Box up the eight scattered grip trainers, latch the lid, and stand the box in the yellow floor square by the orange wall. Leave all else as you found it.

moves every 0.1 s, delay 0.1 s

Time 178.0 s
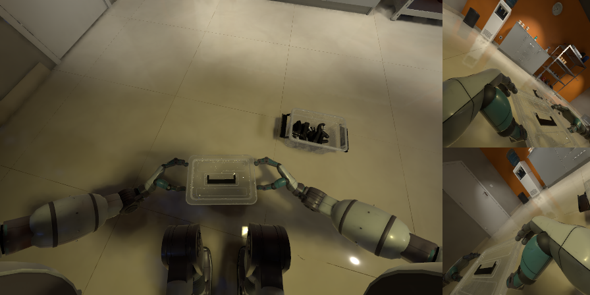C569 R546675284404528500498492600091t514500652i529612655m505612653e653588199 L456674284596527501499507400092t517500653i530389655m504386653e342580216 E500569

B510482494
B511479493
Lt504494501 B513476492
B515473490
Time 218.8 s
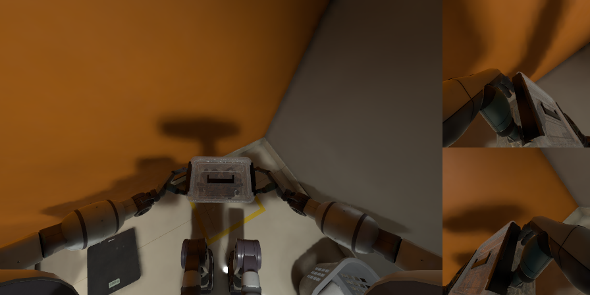C562 R541692303402521501503508600091t516501653i527615654m506609655e646604215 L459692303598522501503493400093t511499652i528383654m506390654e352601220 E500562

R494508499e499513499 L507507499e502514498
R494514499e499519499 L507513499e501519498
R493517499e498523499 L507517500e501523499
R493522499e498526499 L507521500e502526499
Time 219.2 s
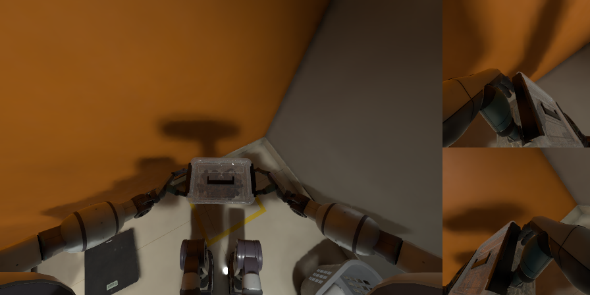C562 R541692301402521501503508600091t516501653i527615654m506609655e646603214 L459692301598522501503493400093t511499652i528383654m506390654e352600218 E500562

R493525499e496528500 L507524500e504529500
R494523500e497526500 L507522500499500499500e503527500
R493519500e499524500 L507519500e501525499
R493519500501500500500e499524500 L507518500500500499500e501525500
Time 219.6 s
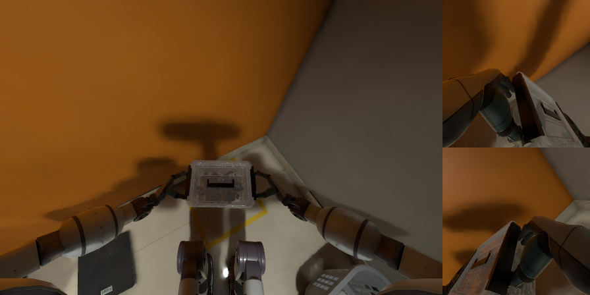C562 R541693297402521501503508600091t516501653i527615654m506609655e646602211 L459692297598522501503492400092t511499652i528383654m506390654e353599215 E500562

R493518500e499524499 L507518500e500524500
R494518501e499524499 L507518500e500524501
R494517501e500524500 L507516500e500523500
R494517500e500523500 L507516500e499523500
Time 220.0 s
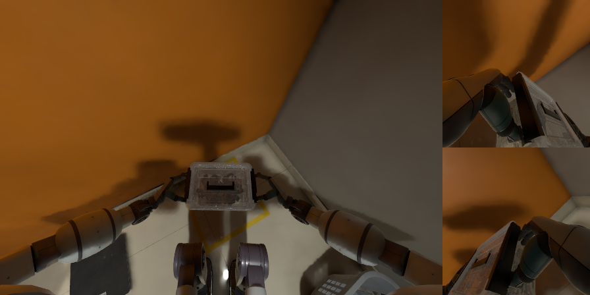C562 R541692294402522501503509600091t516501653i527615654m506609655e647601208 L459691294598522501503492400092t511499652i528383654m506390654e352598212 E500562

R494517500e500523500 L507517500e500523501
R493517501e500523500 L507517500e500523501
R493518501e499524501 L507517501e500524501
R493516501e500523500 L507516501e499523501
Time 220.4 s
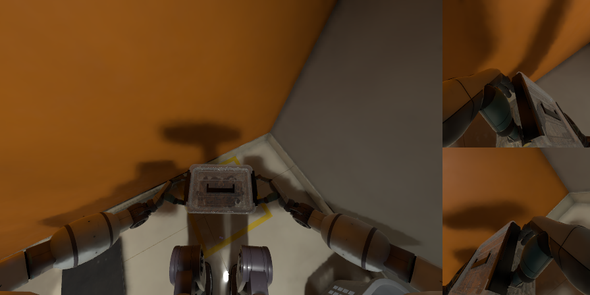C562 R541690290402522501503509600091t516501653i527615654m506609655e647599205 L459689290598522501503492400092t511499652i528383654m506390654e352597209 E500562

R494517501e500524500 L507516500e500523501
R493517501e499524500 L507516500e500523500
R493517501e499524500 L507516501e500523501
R493517501e499523500 L507517501e501523501
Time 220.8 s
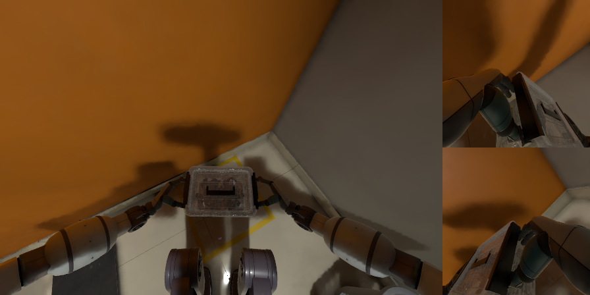C562 R541688287402522501503509600091t516501653i527615654m506609655e648597203 L459687287598522501503492400092t511499652i528383654m506390654e351595206 E500562

R494516501e499522500 L507515501e501522501
R494516501e498522500 L507516501e502522501
R493516501e497522500 L507515501501500499500e502521502
R493516501e497521500 L507515501e502520502
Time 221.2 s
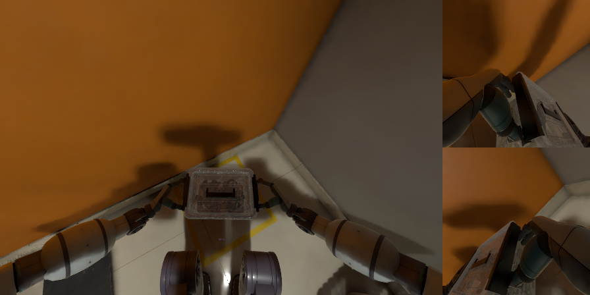C562 R541687284402521501503509600091t516501653i527615654m506609655e649596201 L459687285598522501503492400092t511499652i528383654m506390654e351594203 E500562

R493515501e497520500 L507513501e502519501
R494512500e498518500 L507511501e502518500
R493509500e498515499 L507508500e502515499
R493504500 L507504500
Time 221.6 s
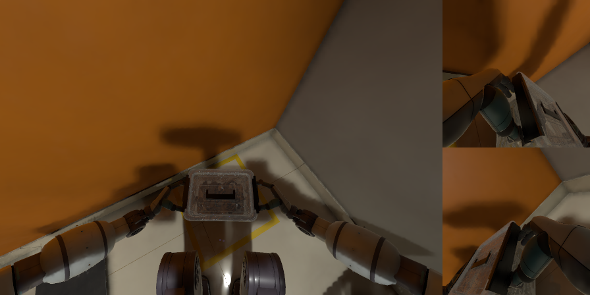C562 R541687283402521501503508600091t516501653i527615654m506609655e649596200 L459686283598522501503492400092t511499652i528383654m506390654e351594202 E500562

R493500499
hold
hold
hold
R494501497 L508500497
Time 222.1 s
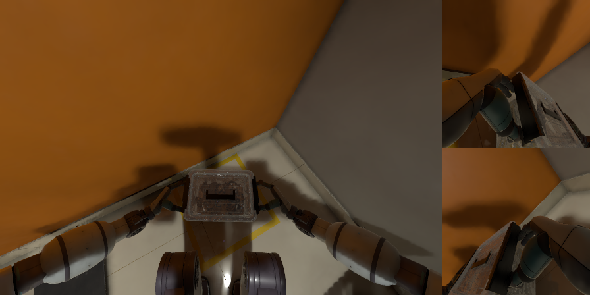C562 R541687283402521501503508600091t516501653i527615654m506609655e648597200 L459687283598522501503492400092t511499652i528383654m506390654e351595202 E500562

R495505495 L508504495
R495508493502500501500 L509507493
R495509493 L509508493
R495510494 L509509493
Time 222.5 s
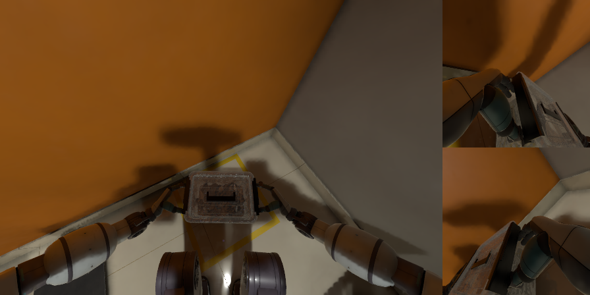C562 R541690281402521502503508600091t516501653i527615654m506609655e647598199 L460690281598522501503493400092t511499652i528383654m506390654e352597201 E500562

R495510495 L509509495
R494510497 L508510497
R493510498 L507510498
R493510500 L507510499
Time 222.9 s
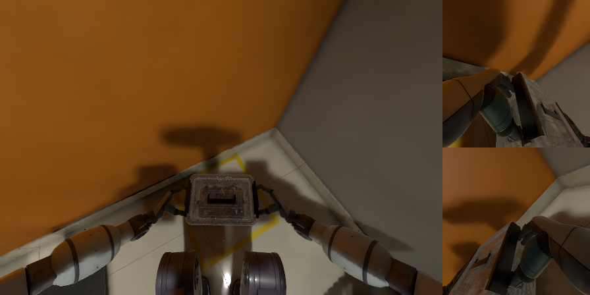C562 R542696279402521502503508600091t516501653i527615654m506609655e645601199 L460695279598522501503493400092t511499652i528383654m506390654e355600201 E500562

R493510500 L507510500
R493510500 L507509501
R493508500 L507507500
R493505500 L508504500
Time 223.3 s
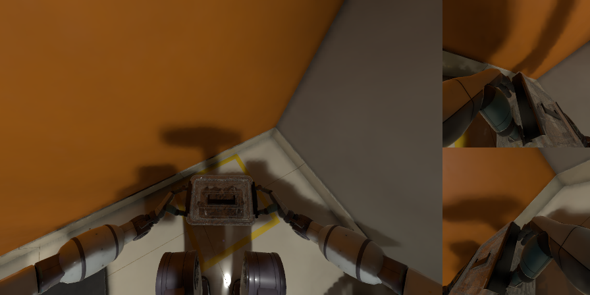C562 R542700279402520501503507600090t519501654i528614654m506609655e643604200 L460700279598521501503493400093t513500652i529383654m506390654e357603202 E500562

R493503499
hold
hold
R497503499t501505500 L504502499i500504501
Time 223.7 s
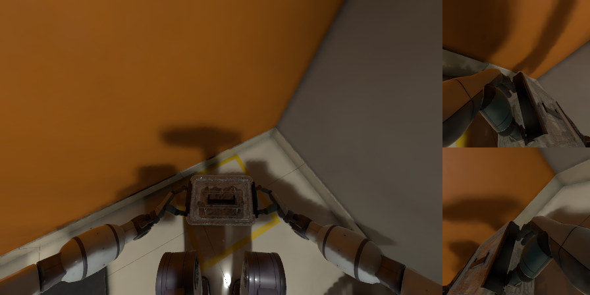C562 R542701279402520501503507600089t520502654i529613655m506609655e642605201 L460701279598521501502493400092t516500653i530385654m506390654e358604203 E500562

R503504499t501502500i501499500m500502500 L498504499t505496501i500502501m500497500
R511505500500501498500t501496500i501505500m500507500 L490504500500499501500t504502501i500497501m500493501
R520503500500501496500t501490500i500509500m500511500 L481502501500499503500t502507500i500493500m500490500
R523500500500500495500i500508500 L477500500500500505500i500494500m500492500
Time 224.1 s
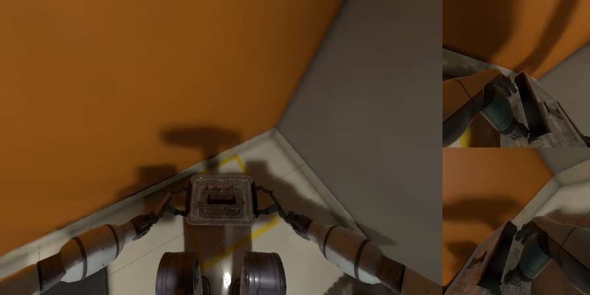C562 R545703279402522502504507600092t521502654i530615655m506614655e642605200 L457702279598522501503493400094t521499654i530384655m506385655e358604203 E500562

R521497500500500495500 L479498500500500505500
R516497500500500496500 L484498500500500504500
R512499499500500497500 L489498500500500503500
R506499500 L494499501
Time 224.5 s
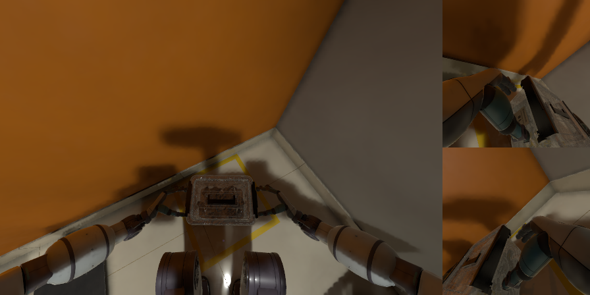C562 R553702279404528502504506600105t522495654i530621655m506620655e646599200 L449702279596528501503493400104t521504653i530379655m506380655e354599202 E500562

R502499500500500499500
L500500500
R500500500
hold
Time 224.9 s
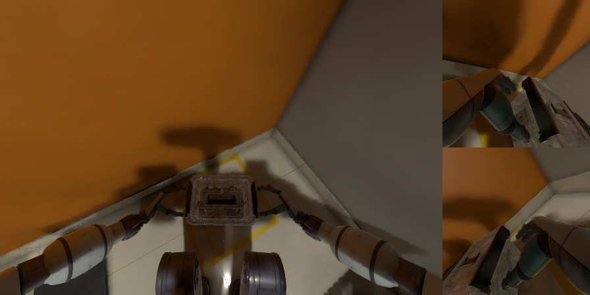C562 R554702279404529502504506600105t522495654i530621655m506620655e647598200 L448701279596529501503493400104t521504653i530379655m506380655e353597202 E500562

R500498500 L500498500
R500493500e501495499 L500493500e499494497
R501487500e501489498 L500487500e499489496
R501482500e501484498 L500481500e499484496
R500476501e502480497 L500476500e498479496
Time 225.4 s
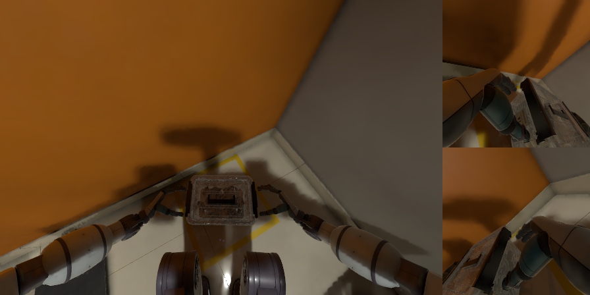C562 R554701279404529502504506600105t522495654i530621655m506620655e648598200 L448700279596529501503493400104t521504653i530379655m506380655e352597202 E500562

R499471501e504476496 L500471501501500500500e496476495
R500471501e504476496 L500472501e496476496
R500477500e501480497 L499477501e499479497
R500479500e499481498 L500479501e500480497
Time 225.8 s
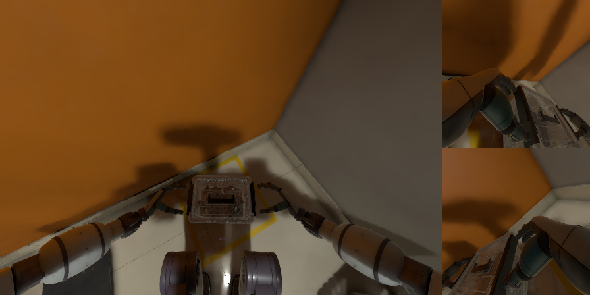C562 R554698282404530502504506600105t522495654i530621655m506620655e649596200 L448697282596529501503494400104t521504653i530379655m506380655e351595202 E500562

R500478501501500500500e499480498 L500478501e501479497
R500477501e499479498 L500477500e501478497
R500477501e499478498 L500476500e501477497
R500477500e499478498 L500477500e501478497
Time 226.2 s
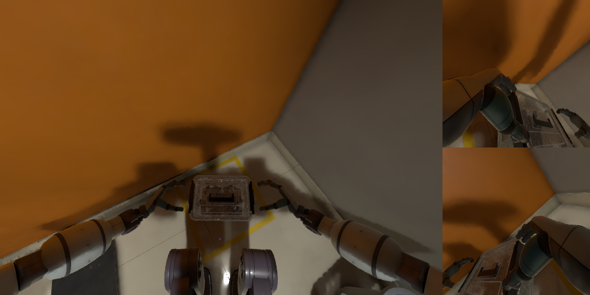C562 R554698285404530502504506600105t522495654i530621655m506620655e649597202 L448697285596529501503494400104t521504653i530379655m506379655e351596204 E500562

R500478500e498479498 L500479501e502479497
R500479500e498480498 L500480500e502479498
R500479501e498480498 L500479500e502479498
R500479500e498480498 L500479500e502479497
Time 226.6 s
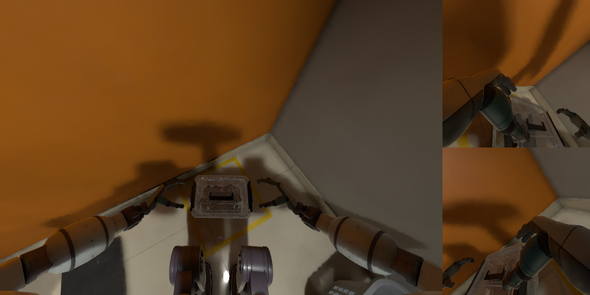C562 R554699289404530502504505600105t522495654i530621655m506620655e648599205 L448699289596529501503494400104t521504653i530379655m506379655e352598207 E500562

R500480500e497480499 L500480500e503480498
R500479499e497479499 L500479500e502479498
R500479499e498479498 L500479500e502478498
R500480499e498479498 L500479499e502479497
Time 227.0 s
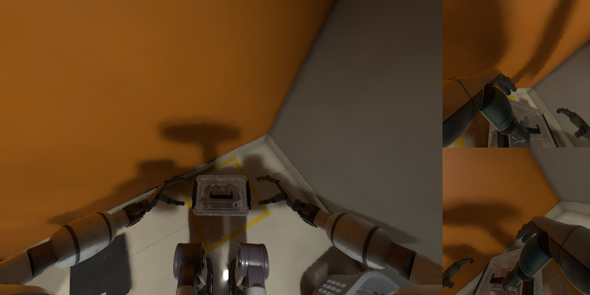C562 R554701292404529502504505600105t522495654i530621655m506620655e648601208 L448701293596529501503494400104t521504653i530379655m506379655e353600209 E500562

R500481500e497481499 L500482499e503480497
R500485500e495483499 L500485499e505482498
R500491498499500500500e495488499 L500491499e504487499
L500496499e502494499
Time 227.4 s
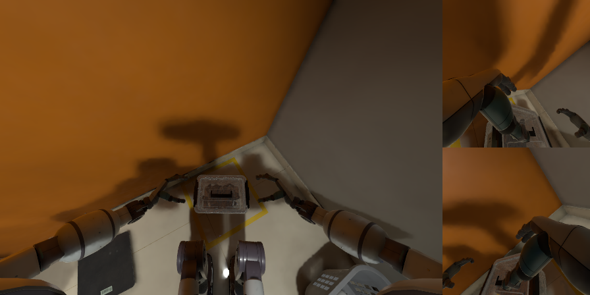C562 R554704296404530502504506600105t522495654i530621655m506620655e646604210 L448704296596529501503494400104t521504653i530379655m506379655e354603212 E500562

L501500499
hold
hold
R500499500
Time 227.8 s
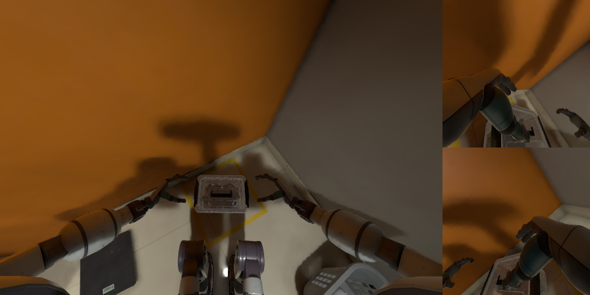C562 R554706296404529502504506600105t522495654i530621655m506620655e645605211 L448705296596529501503494400104t521504653i530379655m506379655e355604212 E500562

hold
hold
hold
hold
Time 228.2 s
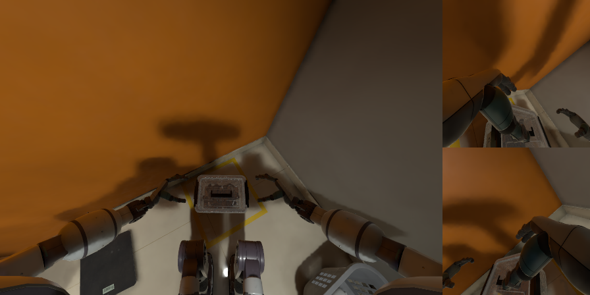C562 R554706296404529502504506600105t522495654i530621655m506620655e646604211 L448705296596529501503494400104t521504653i530379655m506379655e355604212 E500562

hold
hold
hold
hold
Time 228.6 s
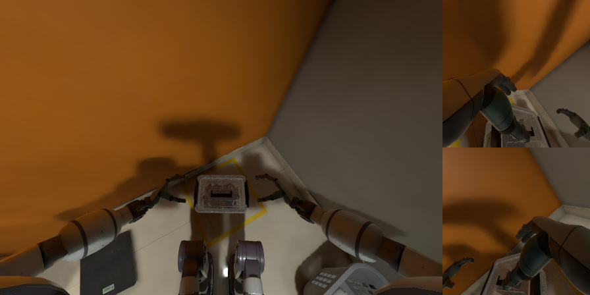C562 R554706296404529502504506600105t522495654i530621655m506620655e646604211 L448705296596529501503494400104t521504653i530379655m506379655e355604212 E500562

done
